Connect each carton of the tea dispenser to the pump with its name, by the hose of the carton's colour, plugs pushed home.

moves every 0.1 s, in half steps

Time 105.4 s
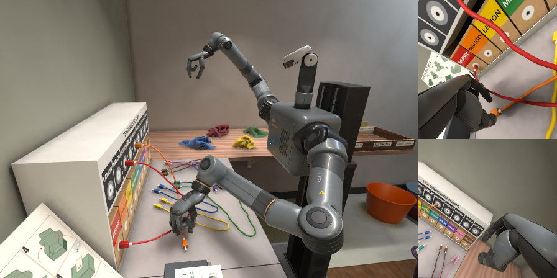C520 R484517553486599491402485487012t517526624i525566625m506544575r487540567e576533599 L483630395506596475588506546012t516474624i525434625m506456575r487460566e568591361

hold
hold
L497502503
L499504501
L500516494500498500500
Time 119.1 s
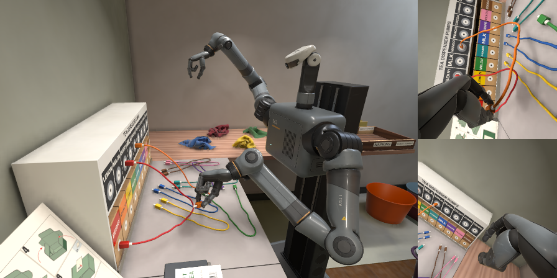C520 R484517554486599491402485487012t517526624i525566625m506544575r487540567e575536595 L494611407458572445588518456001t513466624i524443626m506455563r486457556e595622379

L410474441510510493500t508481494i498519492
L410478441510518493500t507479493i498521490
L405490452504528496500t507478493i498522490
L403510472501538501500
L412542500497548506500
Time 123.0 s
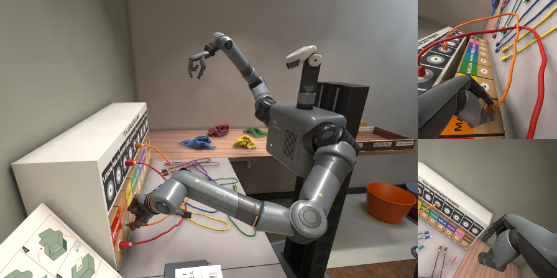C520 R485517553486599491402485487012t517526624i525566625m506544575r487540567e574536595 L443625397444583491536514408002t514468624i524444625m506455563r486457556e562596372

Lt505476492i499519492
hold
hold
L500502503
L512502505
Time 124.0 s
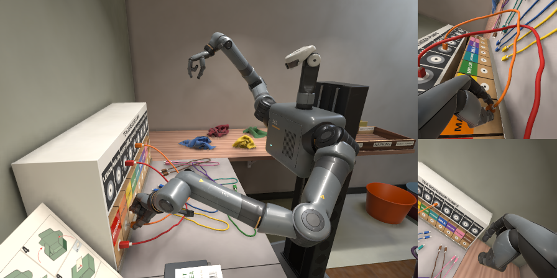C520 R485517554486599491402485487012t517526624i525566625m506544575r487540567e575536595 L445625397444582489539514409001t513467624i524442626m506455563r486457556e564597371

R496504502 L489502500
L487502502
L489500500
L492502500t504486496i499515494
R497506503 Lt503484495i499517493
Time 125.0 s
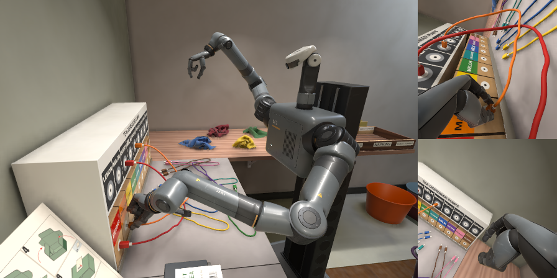C520 R485517553486599491402485487012t517526624i525566625m506544575r487540567e574536595 L443625397444582488539513409001t513467624i524443626m506455563r486457556e562597372

L494502500499500510500t506472489i498526487
L496504502498500517500i498527486
L487502499498508520500
L479502494498516517500t508472489i498526487
L471502493499520510500
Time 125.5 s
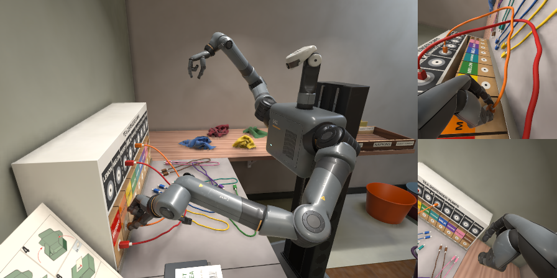C520 R485517553486599491402485487012t517526624i525566625m506544575r487540567e574536595 L442625397435575491532517407000t512466624i524444625m506455563r486457556e564599372

L464502489500518506500
L461502489499516504500
L467504488499512501500
hold
L473504491499498504500
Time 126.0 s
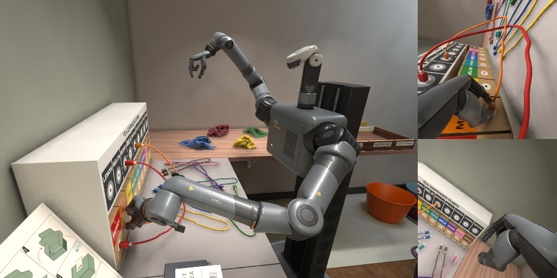C520 R486516554485599491402484487012t517526624i525566625m506544575r487540567e574536595 L440625396434575500519517403000t515464623i525440626m506455563r486457556e560596374

L484504496499484504500
L497502503499472504500
L503502506499472501500e543510474
L506500508499480501500
L504498507500490503500
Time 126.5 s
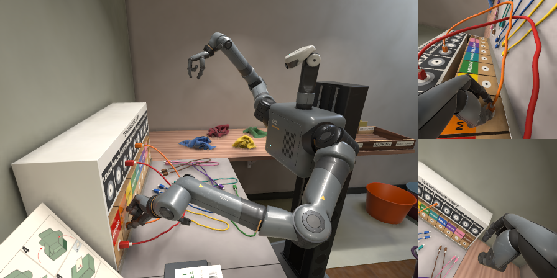C520 R484517553486599491402485487012t517526624i525566625m506544575r487540567e575536595 L441625397434574488536517408000t511464623i524442626m506455563r486457556e565599371

R499504501 L504498504501496501500
L503498503t510474490
L503498503
hold
hold
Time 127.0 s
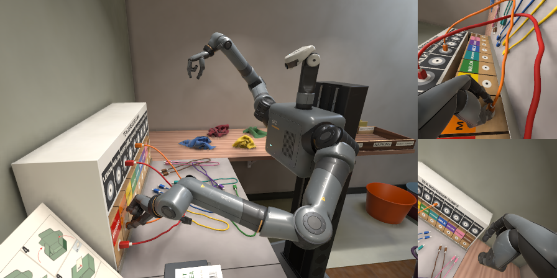C520 R484517553486599491402485487012t517526624i525566625m506544575r487540567e574536595 L441625397434574487537518409000t511464623i524442626m506455563r486457556e566599371

L502498504 B500500500
hold
hold
Lt512474490
Lt507484495i498518493
Lt501497499i500503499
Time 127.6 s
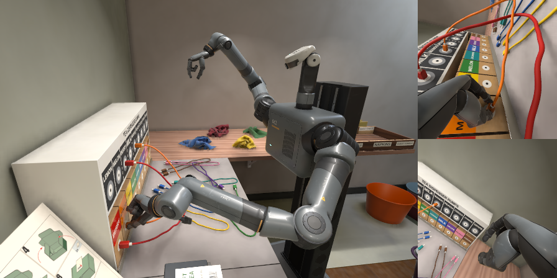C520 R484517553486599491402485487012t517526624i525566625m506544575r487540567e574536595 L441625397434574487537518409000t511464623i524442626m506455563r486457556e566599371

L503500503t499500500i500499500
Lt500501500i500499500
Lt500502500i500499500
Lt500502499i500498499
Lt502507500i501494499m500501503r500501503
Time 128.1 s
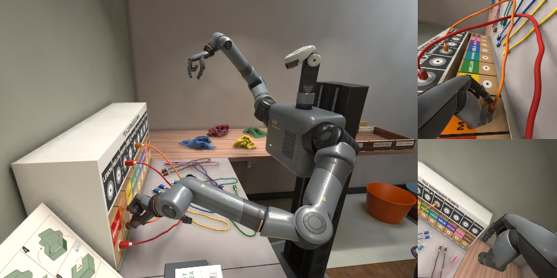C520 R484517553486599491402485487012t517526624i525566625m506544575r487540567e574536595 L441624397433573487537518409004t511467623i525438626m506455563r486457556e566599371

Lt504508500i501491498m500500506r500501505
Lt505506501i501494499m500500506r500501505
Li500499500m500500506r500501506
Lt502500500m500500505r500501505
Lm500501504r500501504
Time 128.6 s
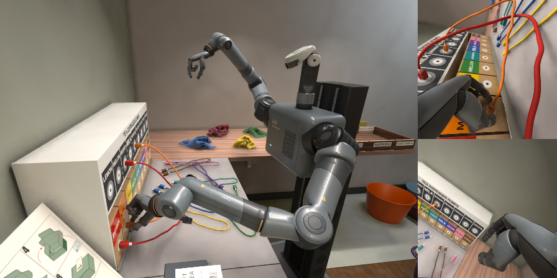C520 R484517553486599491402485487012t517526624i525566625m506544575r487540567e574536595 L441625397433574487537518409013t516474624i525433625m506456573r487459565e566599371

L504500504t501500500m500500503
L517494505t501500500r500500501
L530486509m500500501r500500501
L539480514501504499500
L536482528504514496500
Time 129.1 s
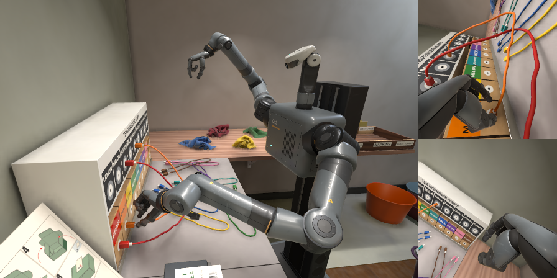C520 R484517553486599491402485487012t517526624i525566625m506544575r487540567e574536595 L448621399434574489535518408013t517474623i525433625m506456575r487460567e570600368

L522492547510530490500
L507508563515544487500
L500526571516550485500
L501544575515554487500
L503552579511556488500
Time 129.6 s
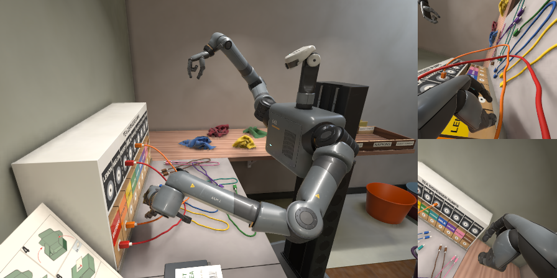C520 R484517553486599492402485487012t517526624i525566625m506544575r487540567e574536595 L450627417445580525497528404012t517474623i525433625m506456575r487460567e561598374

L506542588503552491500
L505516597489542498500
L506504593479528505500
L511516568481512509500
L514530541488502508500
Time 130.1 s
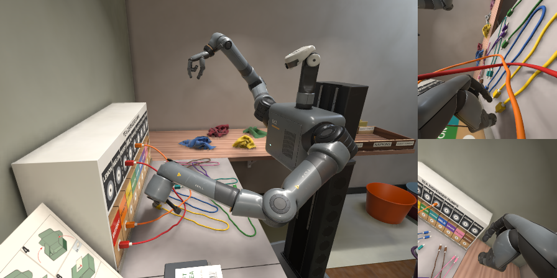C520 R484517554486599491402485488012t517526624i525566625m506544575r487540567e575536595 L453632438452583530471517406012t517474623i525433625m506456575r487460567e549596386

L508524518493498504500
hold
L499504504
hold
L500502503
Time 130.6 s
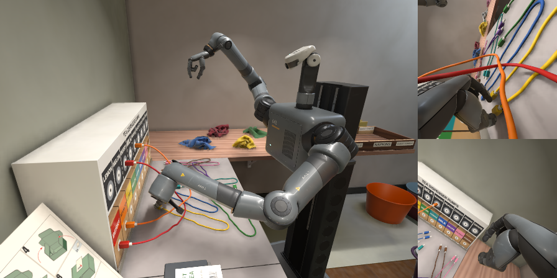C520 R484517553486599491402485487012t517526624i525566625m506544575r487540567e574536595 L453634440451583528471515405012t517474623i525433625m506456575r487460567e550598385

hold
hold
hold
L500512503500498500500
L500522503
L499526504
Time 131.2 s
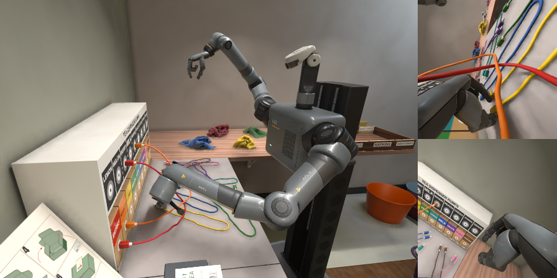C520 R484517553486599491402485487012t517526624i525566625m506544575r487540567e574536595 L454636440451582528472515405012t517474623i525433625m506456575r487460567e551599386

L497520503
L497512503
hold
L499506504
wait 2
Lt501501501
Lt500496501i499506500
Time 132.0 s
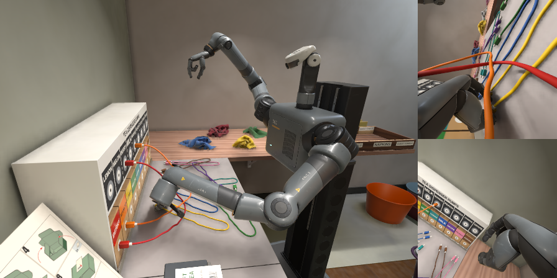C520 R484517553486599491402485487012t517526624i525566625m506544575r487540567e574536595 L453638440450582528472515405012t516474623i525433625m506456575r487460567e551600386

L497504503t500496500
Lt501494500i500506500
Lt501494500i499506500
L500502503t501495500i500506500
Lt501497499i500504499
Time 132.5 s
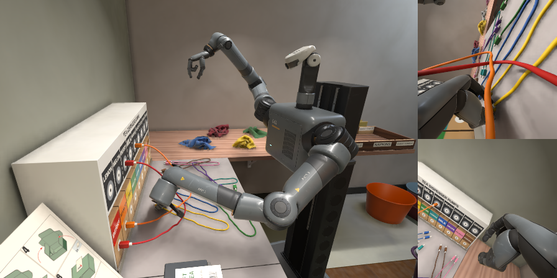C520 R484517553486599491402485487012t517526624i525566625m506544575r487540567e574536595 L453638440451582528472515405004t516469624i525440626m506456575r487460567e551599386

Lt501490497i499510496m500500498r500500498
R497504503 Lt501489496i499511495m500500497r500500497
Lt501491497i499508496m500500497
Lt502492498i499508497m500500497r500500497
Lt503492498m500500497r500500497
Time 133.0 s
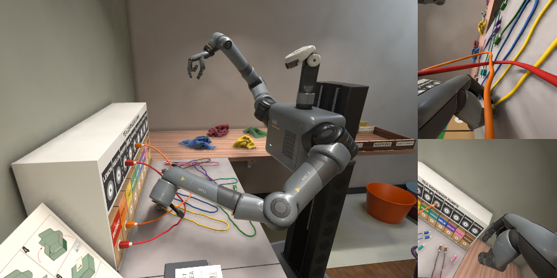C520 R484517553486599491402485487012t517526624i525566625m506544575r487540567e574536595 L453639440451582528472515405002t515467623i525441625m506456572r487460564e551599386

Lm500500497r500500497
hold
Lm500500497r500500497
hold
hold
